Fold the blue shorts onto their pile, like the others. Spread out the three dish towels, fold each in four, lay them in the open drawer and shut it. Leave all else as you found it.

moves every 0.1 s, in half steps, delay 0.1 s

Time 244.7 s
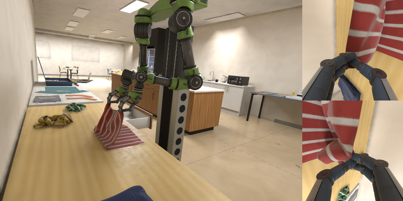C512 R434569543429565473453427451000t500499640i512505644m488504644e484521633 L463569494437567460556575536000t500501643i512499645m488494648e574517520

R570560548509498514500 L570560548496500507500
R564566545508498512500 L564566545
R560574541509498511500 L561572543499502504500
R556578540509498511500 L558578540497502503500
R554578536510498509500 L555578537497502503500
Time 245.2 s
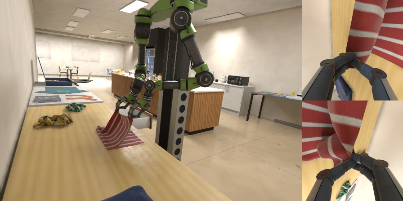C512 R445580551424560476459426446000t500499640i512505644m488504644e478519639 L475580502435564459554577534000t500501643i512499645m488494648e585512514

R547568532509498508500 L547568532
R536552525506498505500 L536552525500500503500
R523532516 L525534517
Rt500516490
R504506504
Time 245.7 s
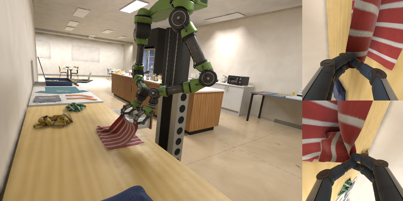C512 R453591556421557478464427442000t500499640i512505644m488504644e472519638 L483592507433562458552579533000t500501643i512499645m488494648e586510502

hold
hold
hold
hold
hold
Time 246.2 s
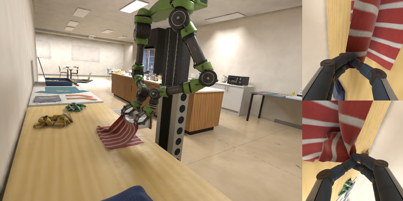C512 R453592556421557478463427442000t500499640i512505644m488504644e471519638 L483592507433562458552578533000t500501643i512499645m488494648e586509501

hold
L497498500
hold
hold
L500500500
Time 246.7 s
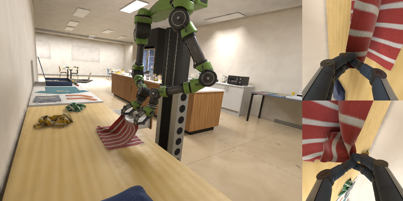C512 R453592556421557478463427442000t500499640i512505644m488504644e471519638 L483592507433562458552578533000t500501643i512499645m488494648e586510501

hold
hold
hold
hold
R500500503491500495500t500512494i500489495m500489495
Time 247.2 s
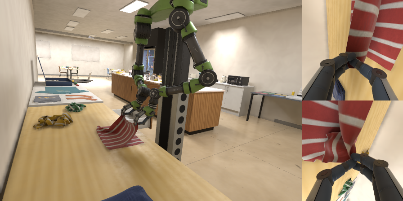C512 R453592556421557478463427442000t500499640i512505644m488504644e471519638 L483592507433562458552578533000t500501643i512499645m488494648e586510501

R497500506483500489500t500506497i500494497m500493497
R496500507474500484500t500503500i500497499m500496499
R493498507472500483500t500500501i500498499m500498499
R492498512474500484500t500499501i500499500m500499500
R487498518478500485500t500499501i500499500
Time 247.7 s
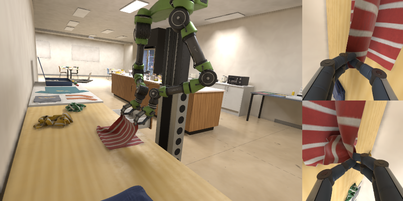C512 R453592557426560469457423453000t500498642i512506645m488505645e472516646 L483592507433562458552578533000t500501643i512499645m488494648e586510501

R485500522481500488500t500498501m500501500
R483500525484500491500t500498501i500499500
R483500525484500491500t500498501i500499500m500501500
R480500528486500492500i500499500
R481500529487500491500t500499501i500499499
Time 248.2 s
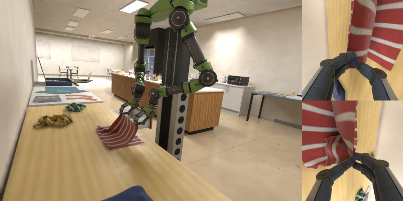C512 R450592561430561463451422462000t500495643i512508646m488506645e475513654 L483592507433562459552578533000t500501643i512499645m488495648e586510501

R483498528488500492500t500499501 Lm500524486
R487498520490498493500
Ri500499500m500501501
hold
R500500500
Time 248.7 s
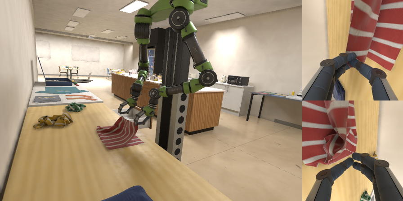C512 R447592565433562458448421467000t500494645i512507646m488506646e485509660 L483592507433562458552578533000t500500643i512499645m488495648e586510501

hold
Rm500499500
hold
hold
hold
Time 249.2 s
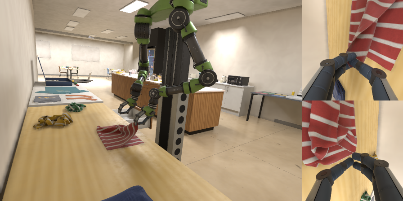C512 R447592565434562458448421467000t500494645i512507646m488506646e485509661 L483592507433562458552578533000t500500643i512499645m488495648e586510501

hold
hold
hold
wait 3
R500504503504498496500
R499508504507496490500t500499500i500501500m500501500
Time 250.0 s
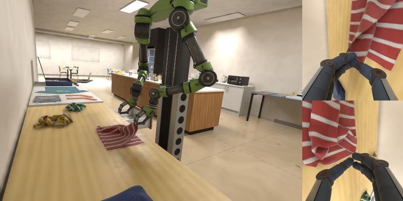C512 R447592565434562458448421467000t500494645i512507646m488506646e485509661 L483592507433562458552578533000t500500643i512499645m488495648e586510501

R498512509512490481500t500495501i500503501m500504501
R498516511513486474500t500494501i500504501m500505501
R499520513514484470500t500491500i500507500m500508500
R499522513516484468500t500496500i500504500m500504500
R499522513517482467500t500493500i500507500m500507500
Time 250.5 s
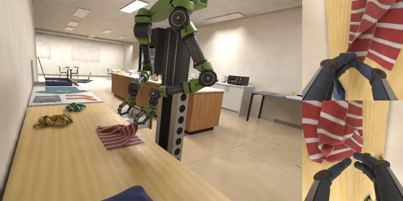C512 R447595567446574459440432457009t500486645i512512646m488512647e500510654 L483592507433562458552578533000t500500643i512499645m488495648e586510501

R499522513518482465500t500496500i500504500
R499522513518482465500t500493500i500507500m500507500
R498524514518482465500t500496500i500504500m500504500
R498524514517482467500t500494500i500506500m500506500
R498524514517482467500
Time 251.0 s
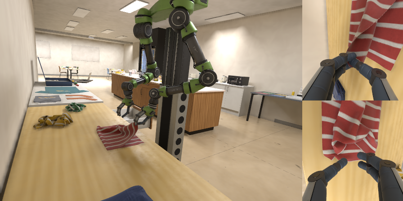C512 R448599569467587463434451444023t500479645i512519646m488519647e507514642 L483592507433562458552578533000t500500643i512499645m488495648e586510501

R498524514517482467500t500494500i500506500m500506500
R498522511518482468500t500496500
R498520511516484471500t500496500i500505500m500504500
R498516509513488477500i500503500
R499510507
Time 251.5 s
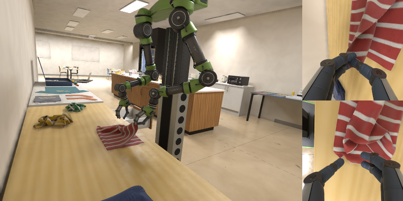C512 R448604572491595470433472431037t500472645i512526646m488526647e503519630 L483592507433562458552578533000t500500643i512499645m488495648e586510501

hold
hold
hold
hold
hold
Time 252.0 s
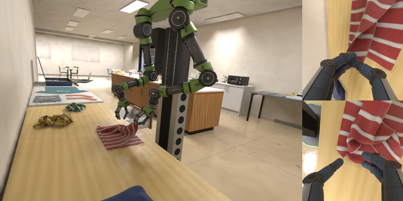C512 R448606573498596473433479429040t500471645i512528647m488528647e500520627 L483592507433562458552578533000t500500643i512499645m488495648e586510501

R498512493507508495500t500499500i500501500m500501500
R498524485515516492500i500502500m500502500
R498536479521522489500t500499500
R498540476524524489500t500499500
R499540477521522489500t500499500
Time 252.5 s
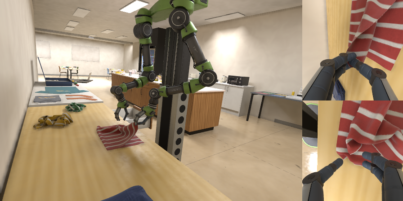C512 R448609571500598479428485432042t500470645i512529647m488529647e496521624 L483592507433562458552578533000t500500643i512499645m488495648e586510501

R499536480518518492500
R502530486511512494500
R505526488
R507524490
R507522490
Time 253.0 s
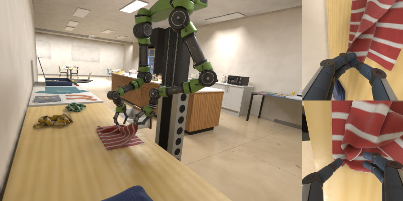C512 R448616567504599490420497440043t500469645i512530647m488529647e487523617 L483592507434562458552578533000t500500643i512499645m488495648e586510501

R504516493
hold
hold
hold
R501500501
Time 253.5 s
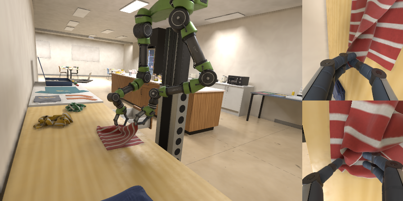C512 R449619566504599490420497440043t500469645i512530647m488529647e486524617 L483592507433562458552578533000t500500643i512499645m488495648e586510501

hold
Rm500499500
Rt500506499i500496499m500495499
Rt500511497i500491498m500491498
Rt500515496i500488498m500488497
Rt500513496i500489498m500489497
R501500501t500507499m500493499
R503500500t500502501i500496500
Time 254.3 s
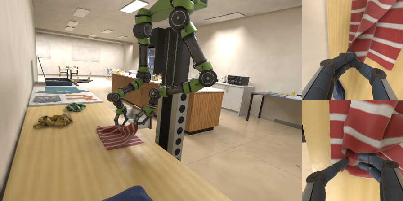C512 R449619566504599490420497440018t500484642i512519645m488518644e486524617 L483592507433562458552578533000t500500643i512499645m488495648e586510501

Rt500498502i500500501m500500501
R503500500
Rt500497501i500502501m500502501
R503500500t500495503i500503502m500504502
Rt500500501i500500501m500501501
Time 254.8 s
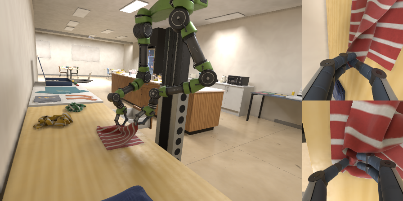C512 R449619566504599490420497440016t500483643i512517645m488516645e486524617 L483592507433562458552578533000t500500643i512499645m488495648e586510501

R503500500t500506498i500495499m500496499
Rt500499501i500500501m500501501
Rt500499502i500500501m500500501
Rt500503500i500497500m500498500
R503500500t500513495i500489496m500490497
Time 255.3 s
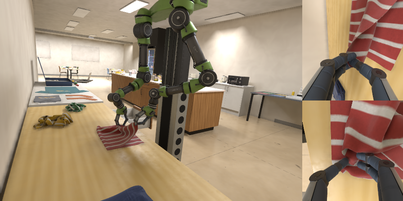C512 R450619566504599490420497440016t500484645i512516647m488516646e486524617 L483592507433562458552578533000t500500643i512499645m488495648e586510501

Rt500521490i500483493m500483494
Rt500520490i500483493m500483493
R503500500t500515492i500486494m500486494
Rt500513493i500485494m500489495
Rt500513493i500485493m500489495
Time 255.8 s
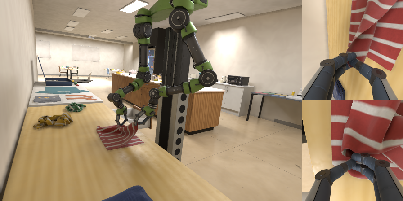C512 R450619566504599490420497440000t500500638i512504643m488504642e486524617 L483592507433562458552578533000t500500643i512499645m488495648e586510501

R501500501m500488495
R501500501i500487494
Rt500513493
Rm500488494
Ri500487493
Rt500514492i500486493m500487494
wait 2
Ri500485493m500487493
R500496503499500501500
R499492504499500504500t500515491
R496484507496502507500i500485492m500486493
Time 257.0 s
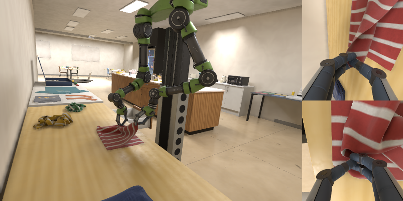C512 R450619566503599490420496440000t500500640i512503644m488502643e486524617 L483592507433562458552578533000t500500643i512499645m488495648e586510501

R493474513493502513500
R491468516492504514500
R489464517492504517500
R489462517491504519500
R489462517491504519500
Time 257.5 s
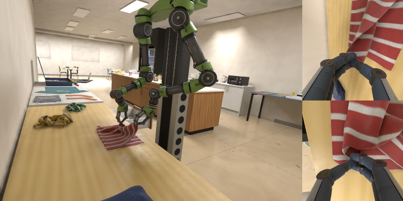C512 R449614568495599486420487442000t500500640i512503644m488502643e491522622 L483592507433562458552578533000t500500643i512499645m488495648e586510501

R491466516491504516500
R491472513493502513500
R493480510495502509500
R496488507497500506500
hold
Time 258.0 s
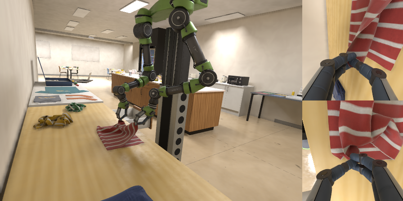C512 R447608571485597481420477444000t500500640i512503644m488502643e498520628 L483592507433562458552578533000t500500643i512499645m488495648e586510501

hold
R500500500
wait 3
R499494501499502504500
R497486503495502509500
R497476506492504514500 L501498499
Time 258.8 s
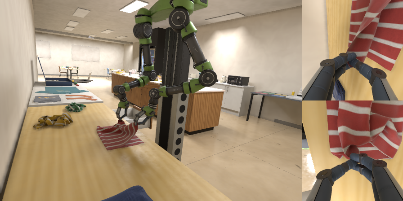C512 R446607571483597480421475444000t500500640i512503644m488502643e499520629 L483592507433562458552578533000t500500643i512499645m488495648e586510501

R496468507490504520500 L501498499500500497500
R493462507490506523500 L501498499
R492460509488506525500 L500498497
R492460509488506527500 L500498497501500499500
R492460509487506526500 L500498497501500499500
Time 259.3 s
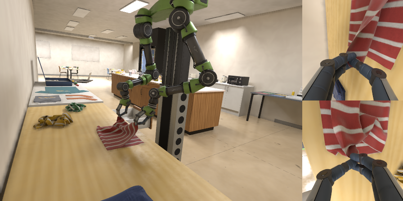C512 R445600572470592475423461449000t500500640i512503644m488502643e504517636 L483592507434563458553578533000t500500643i512499645m488495648e586510502

R492460509487506526500 L500498497
R492460509487506526500 L500498497501500499500
R493464507490506523500 L500498497
R496472504491504519500 L501498499501500499500
R496482502
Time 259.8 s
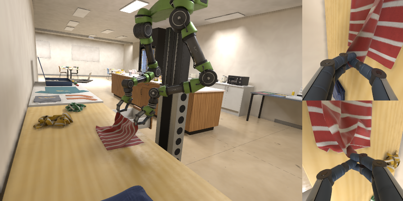C512 R443593574453583470430444456000t500500640i512503644m488502643e509512645 L483591506435564459554577534000t500500643i512499645m488495648e587510504

hold
hold
L499500499
hold
hold
hold
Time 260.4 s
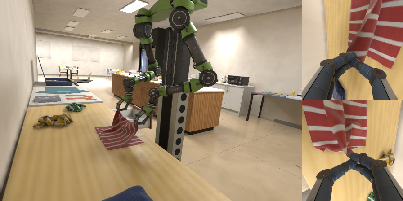C512 R443591574450581469431441457000t500500640i512503644m488502643e510510648 L483591506435564459554577534000t500500643i512499645m488495648e587510505

hold
R499500501
R499502501
hold
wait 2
R488488495499500504500 L491488492
